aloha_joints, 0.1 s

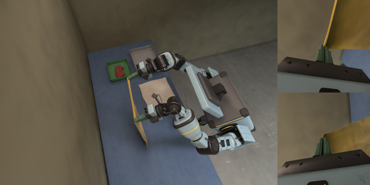R joints 162 12 -75 52 -114 81 -52, 690 -127 1351, 89 1 -46, -46 1 -89, 2. L joints 159 15 -72 54 63 -83 -53, 694 150 1344, 89 0 -46, -46 0 -89, 2. Torso joints 301. Base. Camera 714 537 2179, -6 -55 -83, -99 16 -4
[2.781, 0.260, -1.262, 0.947, 1.094, -1.442, -0.926, 0.02, 2.821, 0.212, -1.316, 0.899, -1.993, 1.419, -0.900, 0.02, 0.301, 0.000, 0.000, 0.000]

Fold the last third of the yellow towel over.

[2.777, 0.256, -1.250, 0.944, 1.059, -1.431, -0.920, 0.00, 2.823, 0.215, -1.318, 0.904, -2.012, 1.395, -0.893, 0.00, 0.303, 0.000, 0.000, 0.000]
